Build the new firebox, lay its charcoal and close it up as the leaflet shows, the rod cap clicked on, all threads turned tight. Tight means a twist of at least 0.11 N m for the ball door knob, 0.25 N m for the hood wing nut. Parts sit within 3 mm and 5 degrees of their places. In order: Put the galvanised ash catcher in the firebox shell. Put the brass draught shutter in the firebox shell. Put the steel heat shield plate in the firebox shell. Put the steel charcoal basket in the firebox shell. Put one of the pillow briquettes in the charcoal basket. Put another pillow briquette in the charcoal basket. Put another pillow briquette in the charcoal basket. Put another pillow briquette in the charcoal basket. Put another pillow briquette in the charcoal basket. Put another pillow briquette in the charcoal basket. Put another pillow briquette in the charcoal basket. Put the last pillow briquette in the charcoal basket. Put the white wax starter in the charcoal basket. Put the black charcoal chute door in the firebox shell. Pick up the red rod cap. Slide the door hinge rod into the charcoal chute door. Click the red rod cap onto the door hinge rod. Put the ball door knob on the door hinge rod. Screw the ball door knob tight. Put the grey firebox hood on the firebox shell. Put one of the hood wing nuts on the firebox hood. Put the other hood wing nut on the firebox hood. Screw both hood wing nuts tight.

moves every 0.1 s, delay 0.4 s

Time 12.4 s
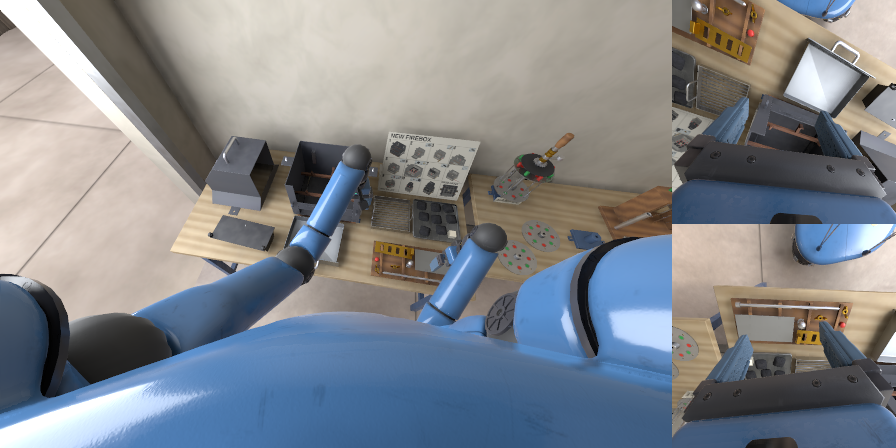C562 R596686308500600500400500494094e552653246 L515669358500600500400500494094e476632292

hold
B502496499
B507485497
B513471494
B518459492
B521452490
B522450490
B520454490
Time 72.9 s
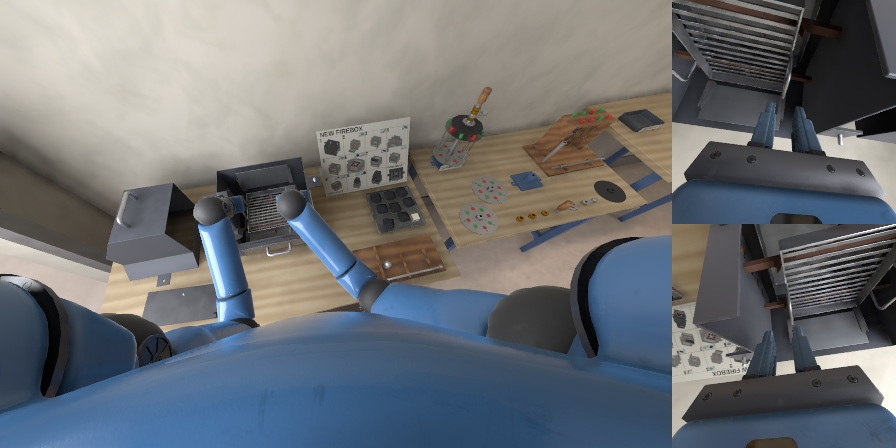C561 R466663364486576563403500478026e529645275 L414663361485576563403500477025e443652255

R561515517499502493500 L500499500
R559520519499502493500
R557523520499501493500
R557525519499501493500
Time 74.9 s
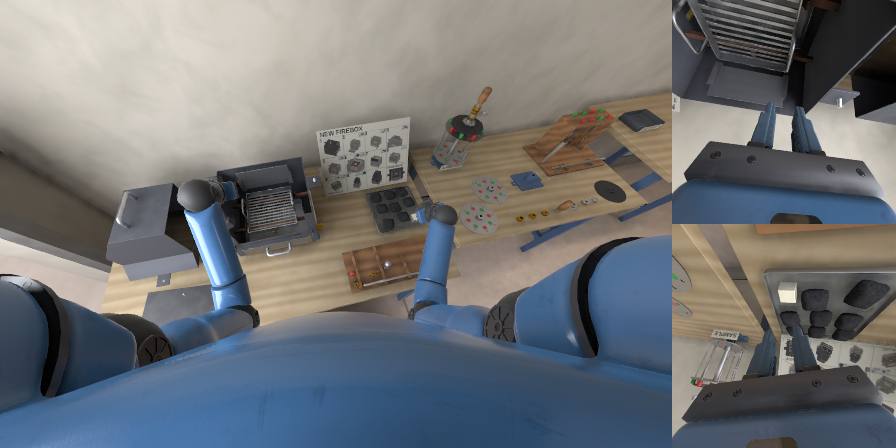C562 R593698372509579561407529476026e559652261 L414650362485577563403500477025e441651262

R499500500500500500500
R499500500
hold
B500500501
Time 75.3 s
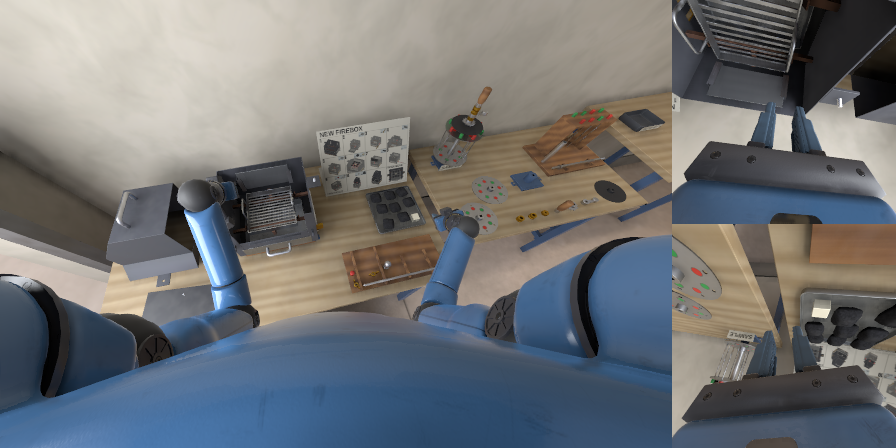C561 R608701368509575565408531476026e561652261 L414650362485577563403500477025e441651262

B501499509
B502498522
B503497538
B505495551
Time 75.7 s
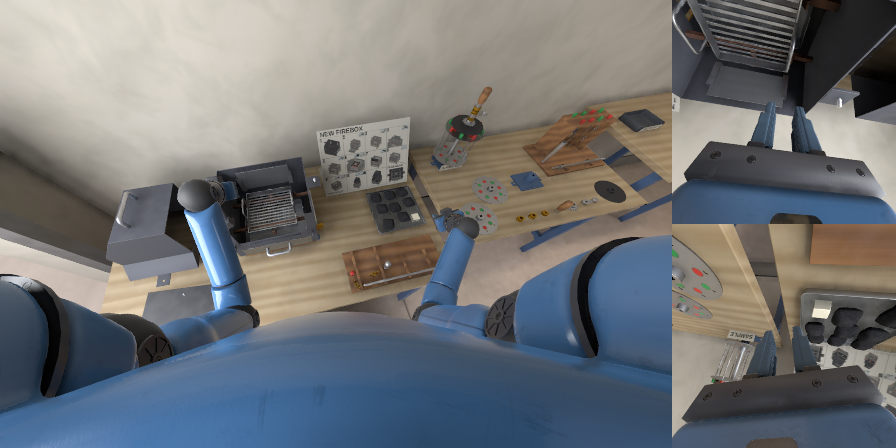C562 R608701368509575565408531476026e562652261 L414650362485577563403500477025e441651262

B506494561
B506493566
B506494568
B506494566
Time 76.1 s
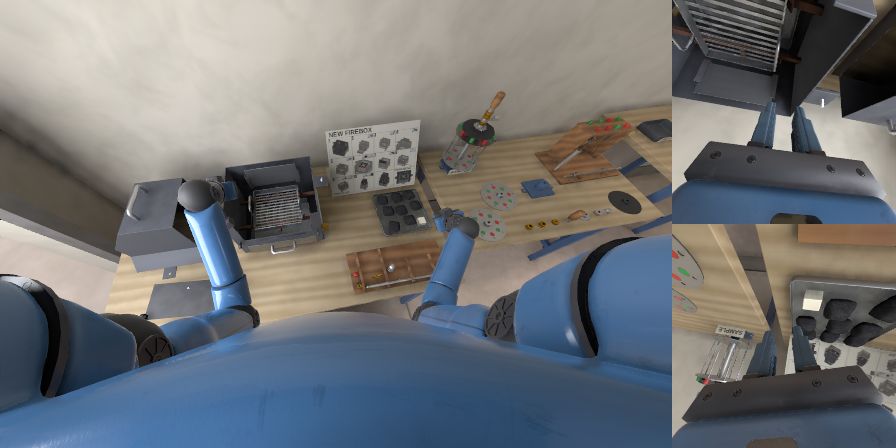C561 R607701368509575565408531476026e561652261 L414650362485577563403500477025e441651262

B505494560
B504495550
B503497537
B502498522
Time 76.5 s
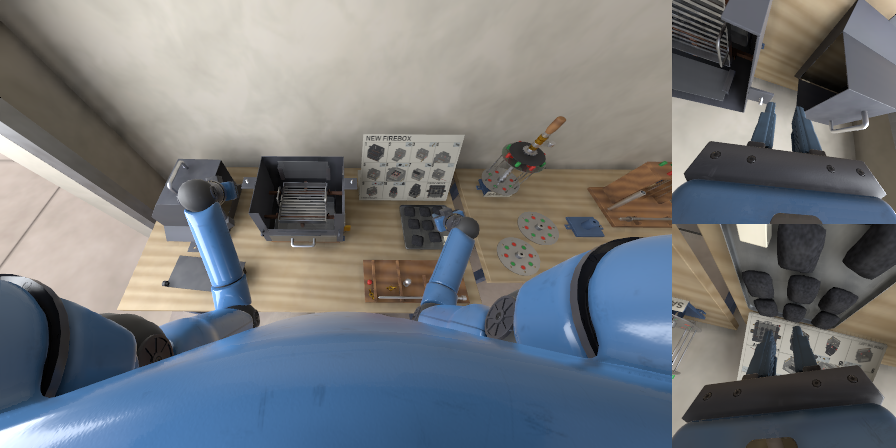C562 R608701368509575565408531476026e561652261 L414650362485577563403500477025e441651261

hold
hold
R502502491497505502535 B500500500
R504505481494511504500
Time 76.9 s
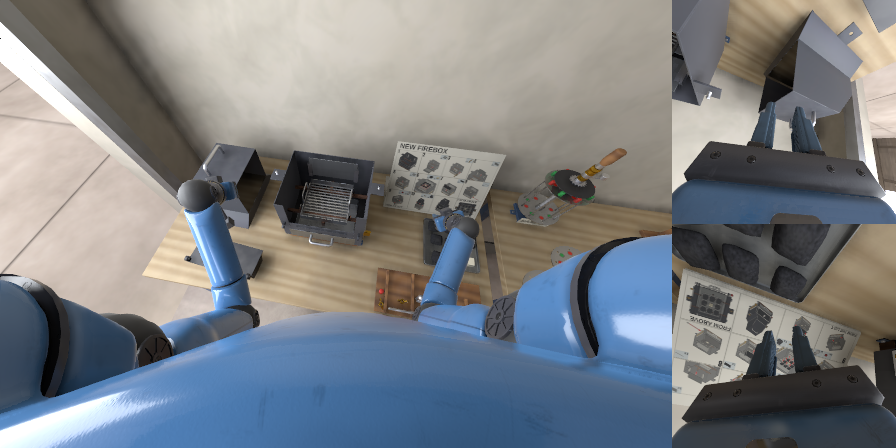C562 R608701368509575565408531476026e562652261 L414650362485577563403500477025e441651261

R504508472491515507500
R504509466489518509500
R504510463488520510500
R503510463488521511500
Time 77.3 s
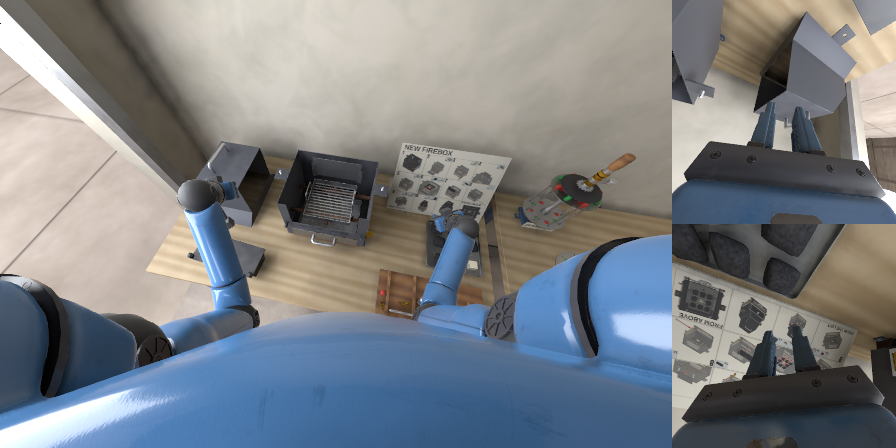C561 R608701366510577563407530479026e561652261 L414650362485577563403500477025e441651262

R502510463488522511500
R501509463488521510500
R499509465488520509500
R498509467489519508500
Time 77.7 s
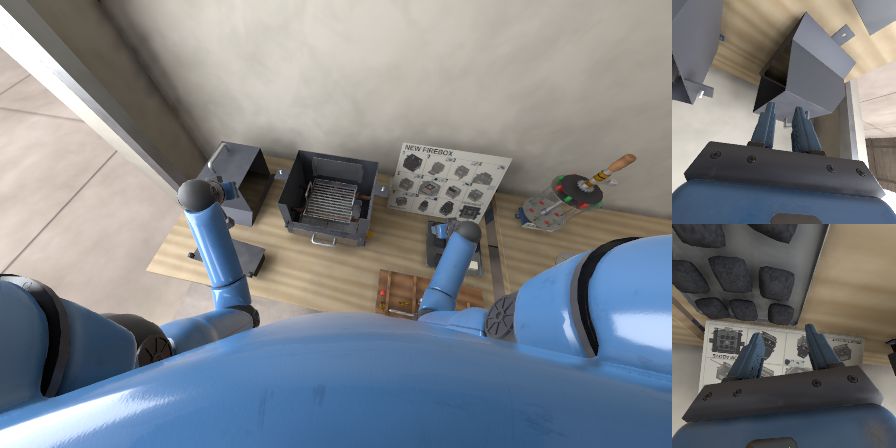C562 R610705352514587547401516501061e559652257 L414650362485577563403500477025e441651262

R498510474492515507500
R498511483494511505500
R499507492
R500502498
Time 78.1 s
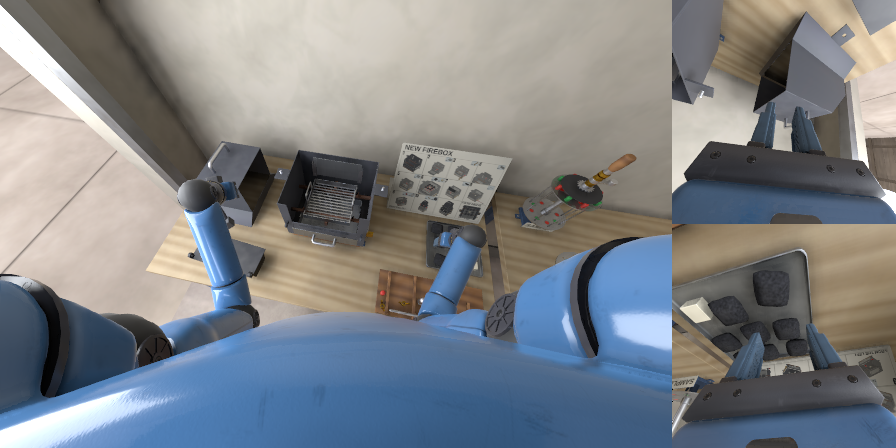C561 R610709336512596526405503531061e558652254 L414650362485577563403500477025e441651262

hold
hold
R500511499
R500521498499500500500
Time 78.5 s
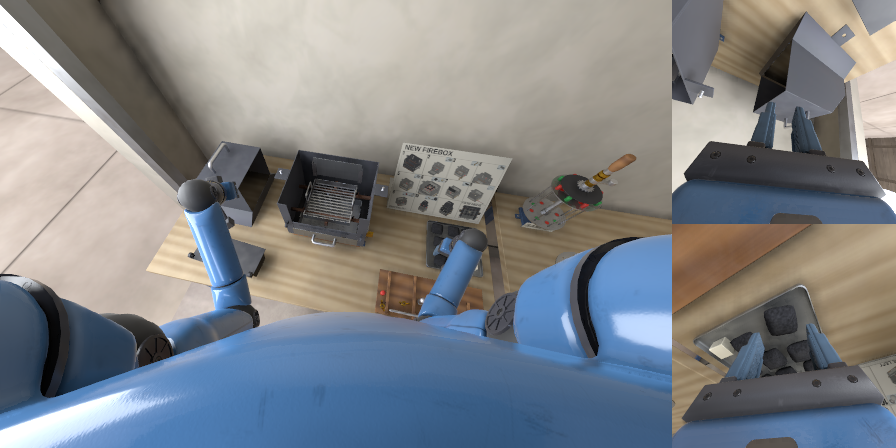C561 R609713328508598516412500547061e558653254 L414650362485577563403500477025e441651262

R500522498
R501518499
R501510500
R500503500
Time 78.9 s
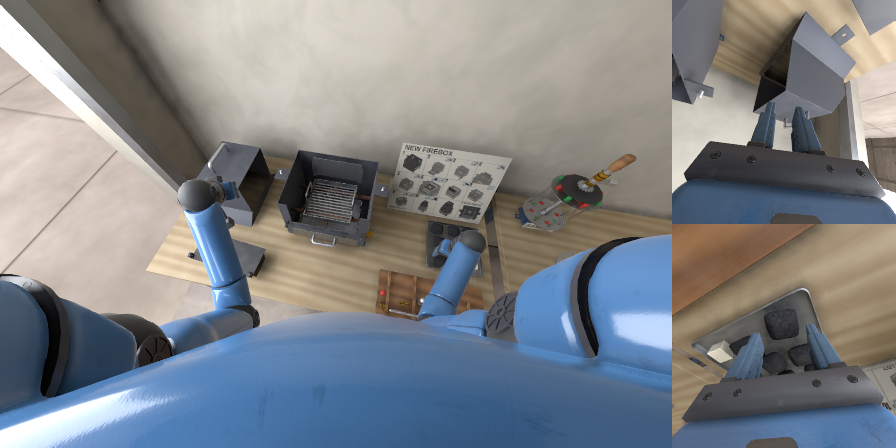C561 R609717327508598515412500547061e558653254 L414650362485577563403500477025e441651262

hold
R500499500500500500484
R500499500
hold
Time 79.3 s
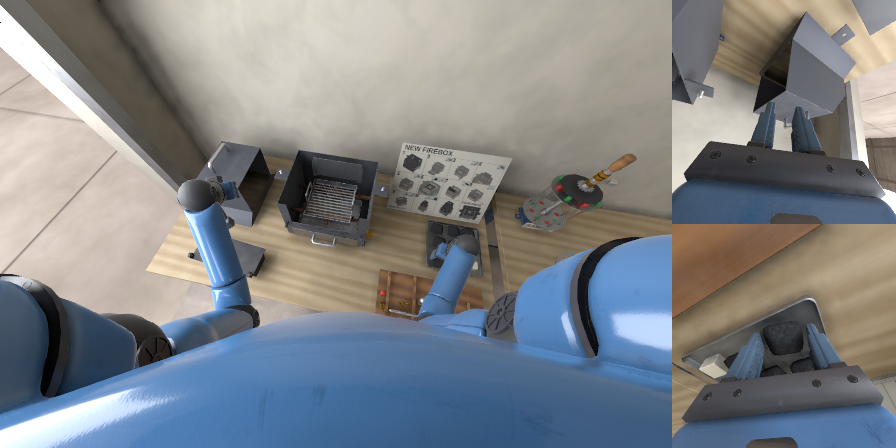C562 R609723327508599515412500547061e558652254 L414650362485577563403500477025e441651262

hold
hold
hold
R500486501501500500496
R500470503501499499500
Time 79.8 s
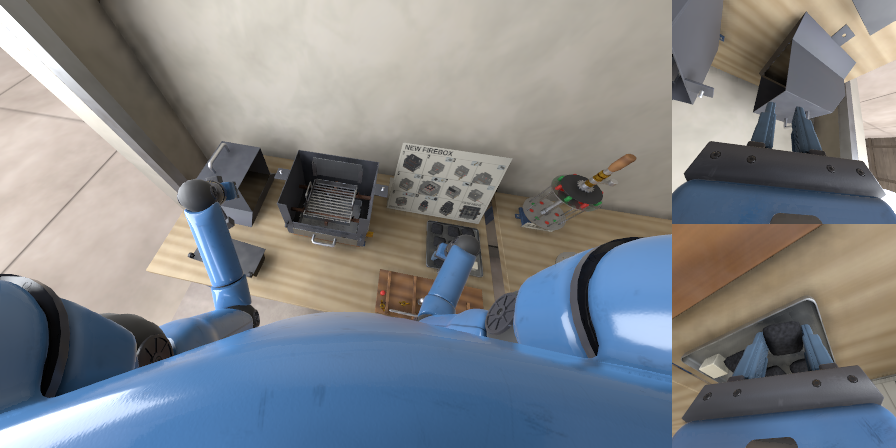C562 R609723327508599515412500547048e558652255 L414650362485577563403500477025e441651262

R499459512502495497500
R498453523503491495500
R495452535505486493500
R491456544506483492500
R485460549506481492500
